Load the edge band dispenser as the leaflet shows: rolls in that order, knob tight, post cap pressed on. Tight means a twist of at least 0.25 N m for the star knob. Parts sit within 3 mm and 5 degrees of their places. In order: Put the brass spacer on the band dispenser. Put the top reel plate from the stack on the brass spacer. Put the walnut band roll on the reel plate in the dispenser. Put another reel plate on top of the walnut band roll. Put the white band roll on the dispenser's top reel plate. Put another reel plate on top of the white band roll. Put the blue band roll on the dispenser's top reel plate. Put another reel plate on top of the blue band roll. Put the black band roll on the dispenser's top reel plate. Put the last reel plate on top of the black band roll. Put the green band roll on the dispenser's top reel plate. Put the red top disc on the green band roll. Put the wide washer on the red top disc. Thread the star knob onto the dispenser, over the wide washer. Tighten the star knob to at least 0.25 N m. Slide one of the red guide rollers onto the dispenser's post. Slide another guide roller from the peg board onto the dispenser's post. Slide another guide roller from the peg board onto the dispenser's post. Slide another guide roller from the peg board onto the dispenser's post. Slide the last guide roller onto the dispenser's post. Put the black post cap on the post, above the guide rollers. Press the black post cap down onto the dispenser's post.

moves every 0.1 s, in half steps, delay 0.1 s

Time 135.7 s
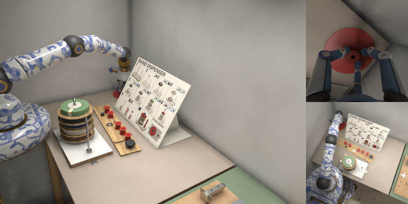C528 R462666604496597526579487560034t500472647i516509643m477517647e414580528

Ri499500500
hold
hold
R500484500
R498466500t500509497m509487495
R490448491
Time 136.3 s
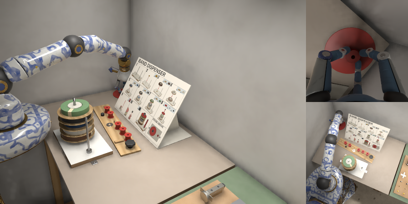C528 R462665604496597526579487560031t500472647i513508642m478517647e414580528

R480436480500502500500
R464430462500504500500
R449428448500506502500
R444428436498508501500
R448432431498510501500
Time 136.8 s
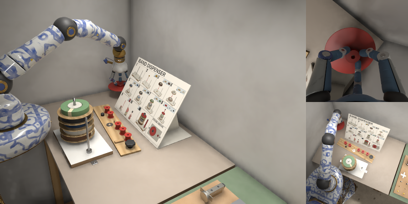C528 R455648596497596526581486557031t500472647i513508642m478517647e409558520

R457438425497512503500
R469444420497512505500
R485452415497512505500m508486495
R498458411497512505500
R506464404499504506500
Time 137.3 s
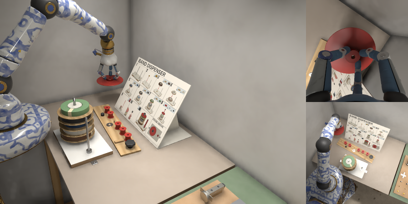C528 R445633576499597526587488549031t500472647i513508642m477516647e398535505

R509470401499496504500
R508472397498490501500
R504472396498486500500
R501474393500484498500
R501474393500484500500
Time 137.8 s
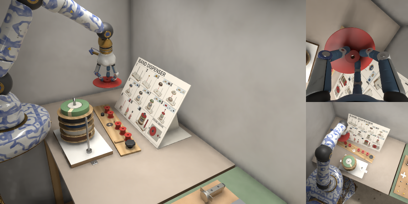C528 R447624549497597525585489552032t500472647i513508642m477516647e392526489

R498474394498484500500
R498476394498486500500
R499476392500488500500
R499476392500488502500
R496478396498486501500
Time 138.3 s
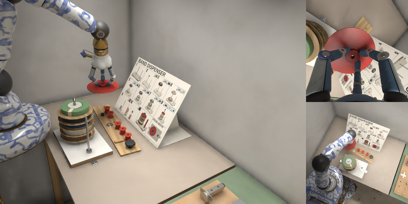C528 R447618521495597526577487562032t500472647i513508642m477516647e382520476

R495478400498486500500
R493482405500488500500
R493486414500488500500
R494490434500490500500
R495494455
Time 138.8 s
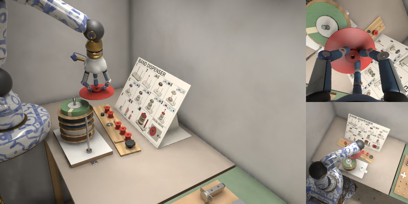C528 R445613494493596525570487571032t500472647i513508642m477516647e376518470

R498496477498498501500
hold
Rm508487495
hold
R496500501
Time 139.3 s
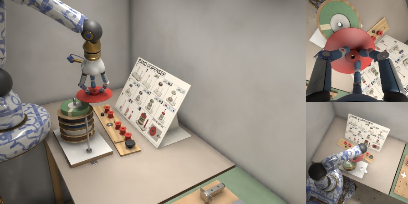C528 R444612488492597525568487572032t500472647i513508642m477516647e375518469

R482498499
R468498498
R452498496498500500500
R441498495
R437496496498498501500
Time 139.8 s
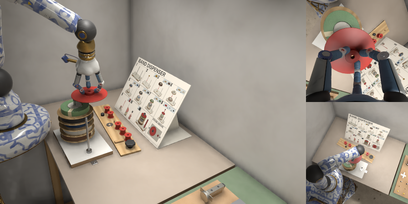C528 R438612488492597524568488572032t500472647i513508642m476515647e368517469

R441498495
R455502497498500501500
R469506498498500501500
R484514498
R496518499
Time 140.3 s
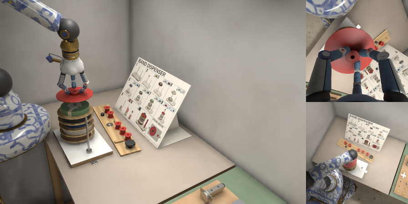C528 R424612487492597522568489573032t500472647i513508642m476515647e356516467

R500518500
R500516500
R500510500
hold
hold
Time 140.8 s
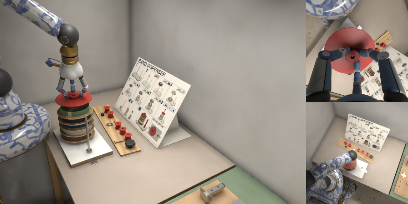C528 R424617487491597522567490573032t500472647i513508642m476515647e358516468

hold
R500510500
R500520500
R500520500
R500516500
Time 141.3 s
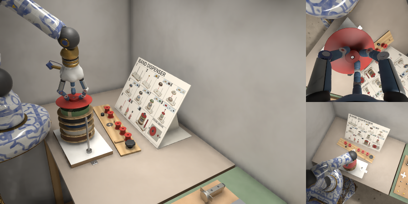C528 R424619487491597522567490573032t500472647i513508642m476515647e359516468

R500516500
R500516500t500508497m507492497
R500510500t500503499m502497499
R500500500t500499500m499500500
Rt500499500i501501500m499500500
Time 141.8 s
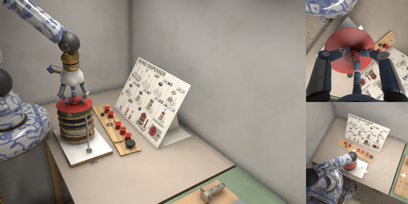C528 R424623487491597522567490573033t500471647i513508642m475516647e362516468

R500496500t500498500i502501500m499500500
Rt500498500i503502501m498501500
R500496500t500494500i508505502m495502500
Rt500494500i514507503m494503500
R500498500i514507503m496502500
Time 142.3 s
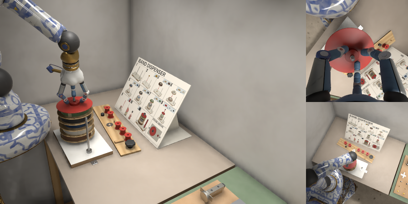C528 R424622487491597522567489573043t500466647i518511644m471517647e361516468

R500498500i511506502
R500496500
hold
Rt500501500
Ri501501501
hold
R500498500m500499499
R500482500
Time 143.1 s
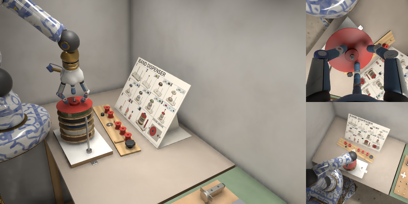C528 R424622487491597522567490573057t500464647i531518647m469519647e361516468

R500466498
R500460498
R500462500
R500478502
R500492500
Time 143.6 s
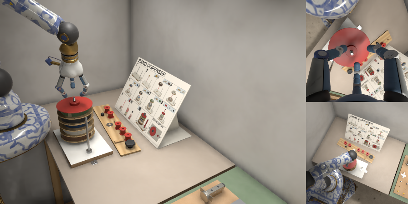C528 R424614486491597522568490573057t500464647i531519647m469518646e356516467

hold
hold
Rt500499500
Rt500493501i506503501m494504502
Rt500478503i519510503m481511504
Rt500464502i530517502m469518502
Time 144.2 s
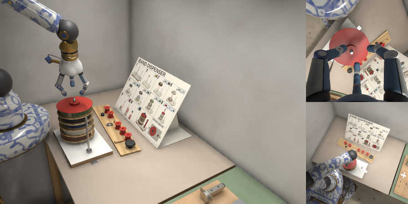C528 R424613486491597522567490573059t500462647i532519647m468518647e356516467

Rt500465499i531518499m469518499
Rt500475496i524514496m476514496
Rt500487497
hold
hold
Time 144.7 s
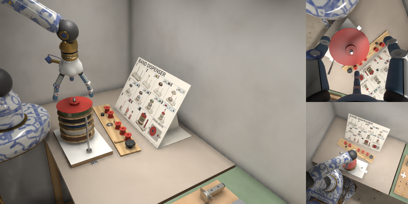C528 R424613486491597522567490573142t500420647i569540647m431540647e356516467

hold
R511498515498504501500t500508500i496498500m504498500
R523496531494506500500t500513500i491495500m509495500
R541494550489510501500i489494500m511494500
R554496563487514501500t500509499i490494500m510494500
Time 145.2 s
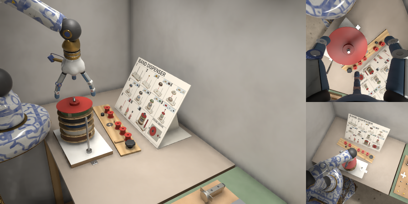C528 R426613490491598520569491572137t500425647i567539647m433539647e358516468

R567506569487516501500t500506500i490494500m510494500
R577516569488512499500t500505500i490494500m510494500
R583522569488502497500t500505500i490494500m510494500
R584530565491490496500t500506500i490494500m510494500
R575548554493476494500t500507500i490494500m510494500
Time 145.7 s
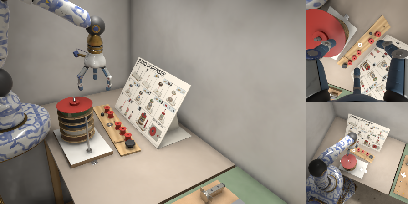C528 R444615508492599509576501565105t500436647i551529647m449529647e380519475

R562568539496464493500t500508500i490494500m510494500
R541584519496462493500t500508500i490494496m510494496
R518596501498464491500t500509500i490494492m510494492
R502602486500472492500t500509500i490494488m511494488
R489600477500478494500t500509499i490494489m510494489
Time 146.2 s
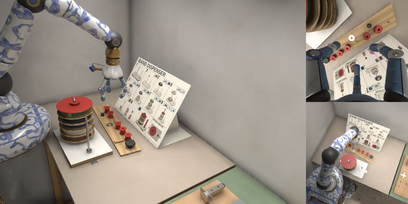C528 R458634516495600502554501584074t500448647i536520643m464520643e399528482

R486588476498482493500t500511493i496498494m504498494
R485572478500486494500t500512489i496498497m503498497
R488556482499488496500t500512487i497499499m502499499
R493542488499490498500t500510493i501500500m499500500
R497522495499494498500t500502501i497498498m504498498
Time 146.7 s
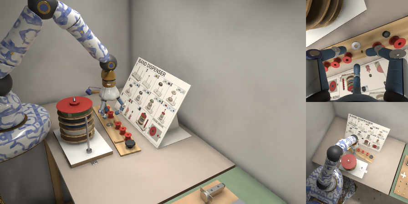C528 R455656511499600500540500592048t500465637i526515633m473515633e407533484

Rt500496503i499499500m502499500
Rt500500498m502499500
Rt500503496
R500502500t500501498i499500500m501500500
R502514500t500502499i496498498m504498498
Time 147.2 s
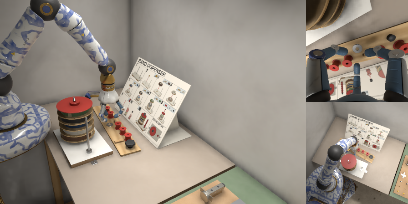C528 R455659510500600500538500593043t500468634i525514633m475514633e408534484

R502528500t500502499i500501500m500501500
R502538500t500501499i498499499m502499499
R502542500t500502500i502501501m498501501
R500534500t500501500
R500524500
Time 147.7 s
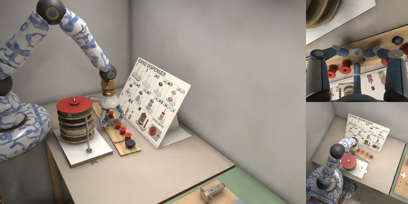C528 R455667510500600500538500593039t500470633i523514632m477514632e412538486

R500512500
hold
Rt500505500i496498501m504498501
hold
hold
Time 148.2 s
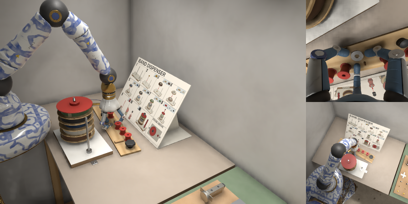C528 R455670511500600500538500593039t500472632i524514632m476514632e414540487

Rt500503501i496498501m504498501
Ri496498501m504498501
Rt500503501m504498501
Rt500503500i499499500m504497500
Rt500501500i501500500m504497500
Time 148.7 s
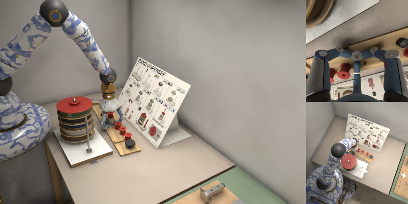C528 R455669510500600500538500593026t500478633i518511632m483510632e414540487

Rt500499500i500499500m500499500
Rt500501499i497498499m503498499
Rt500503499i495497498m504497498
Rt500503499i495498498m504498498
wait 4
R498498500
R498490500
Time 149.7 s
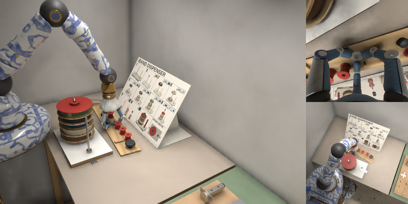C528 R455670511500600500538500593025t500478632i518510632m484510632e414540487

R500484500
R500478500
R500466500
R500452502500502502500
R501442504500506502500
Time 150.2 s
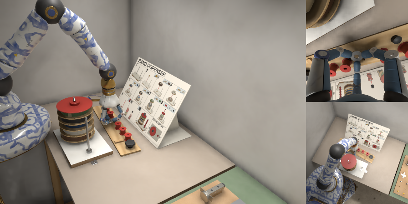C528 R455663511500600500538500592025t500478632i518510632m484510632e411537486

R501436504498510501500
R499426504498512501500
R498416500498512501500
R492410492497506503500
R484410481497500503500
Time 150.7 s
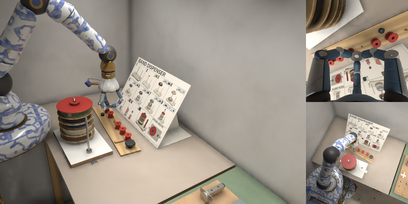C528 R455643511499600498546502589025t500478632i518510632m484510632e401529483

R473416470500496502500
R461424459500494500500
R446438451
R437450447500498500500
R430456443502496500500
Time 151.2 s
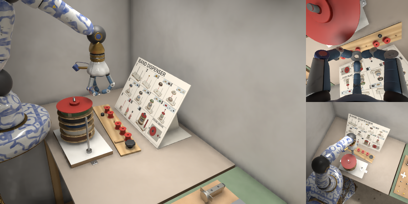C528 R444623501499600498544502590025t500478632i518510632m484510632e382520475

R431458441502492500500
R434462444501492502500
R441468450501494502500
R454476461501496502500
R470484472500496502500
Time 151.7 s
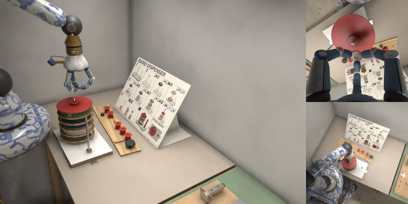C528 R428612486500600500539499592025t500478632i518510632m484510632e357516469

R487492486
hold
R500500500
hold
R500502500
R500514500
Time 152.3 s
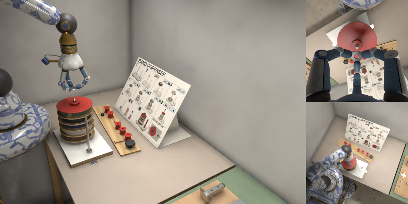C528 R425611484500600500537500593025t500478632i518510632m484510632e351516467

R500526500500500498500
R500534502
R500536502
R500532502
R500524500
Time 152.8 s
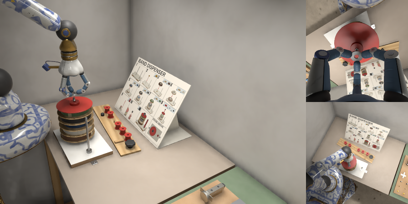C528 R425618484500600500537500593025t500478632i517510632m484510632e355516468

R500520500
R500518500
R500518500
R500516500t500502499i497498498m503498498
Rt500501500i499499500m501499500
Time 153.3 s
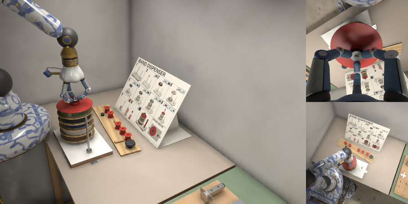C528 R425624484500600500537500593025t500478632i517510632m484510632e358516469

Rt500499500i501500500m499500500
Rt500498500i501501500m499501500
R500496500t500497500i502501500m498501500
Rt500497500i503502500m497502500
Rt500495500i506503500m493504500
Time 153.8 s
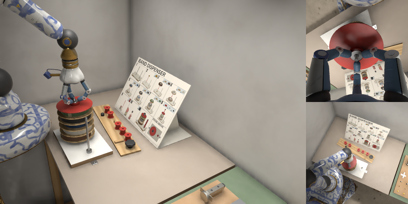C528 R425625484500600500537500593027t500477633i518511632m483510632e358516469

R500498500i505503500
Rm495503500
Ri502501500
hold
R500498500
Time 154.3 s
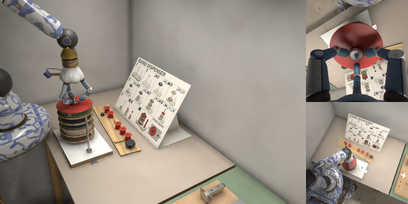C528 R425624484500600500537500593040t500472633i524514632m476514632e358516469

R500488500
R500476500
R500464500
R500456500
R500458498
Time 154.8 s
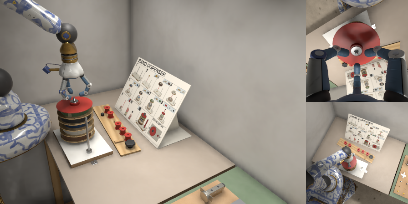C528 R425618484501600500537500593041t500472633i525514632m476514632e355516468

R500470498500500500500
R500484500
hold
hold
hold
Rt500498502i502501502m498501502
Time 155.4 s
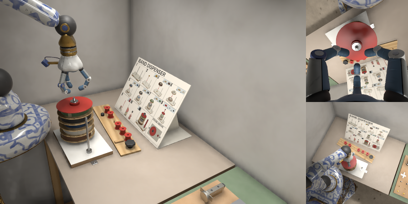C528 R425613484501600500537499593041t500472633i525514632m476514632e351516467

Rt500487510i512507510m488507510
Rt500469516i529517516m471516516
Rt500457513i538522513m462522513
Rt500460505i534520505m465520505
Rt500475498i522513498
Rm490506498
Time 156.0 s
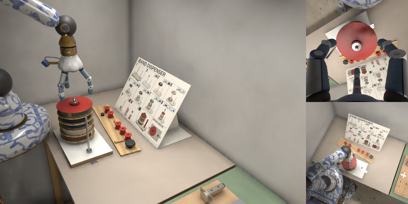C528 R425613484501600500537500593125t500430649i561535649m439535649e352516467

Ri504502499
Rt500498500
R511500499500498500500t500509500i495497500m504498499
R526500494500496500500t500514500i489494500m509495499
R550502490500492500500t500512500m509495500
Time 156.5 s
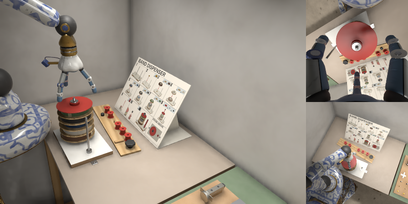C528 R425613484501600500537500593142t500420647i570540647m430540647e352516467

R572504484500486500500t500508499i491495499m509495499
R592508478500482500500t500505500i491495500m510494500
R605514475500480500500t500505500i490494500m510494500
R610524475500478500500t500505500i489494500m510494500
R605534475500480498500t500506500i490494500m510494500
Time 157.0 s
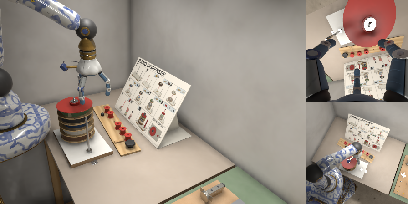C528 R446615479499600500524500597111t500435647i554531647m446531647e373517470

R595548477500482498500t500507500i490494500m510494500
R582562478499484498500t500507500i490494500m510494500
R571578479499484496500t500508500i490494500m510494500
R563592479499484496500t500508500i490494500m510494500e582546486
R557596480499486498500t500509500i496497500m509495500
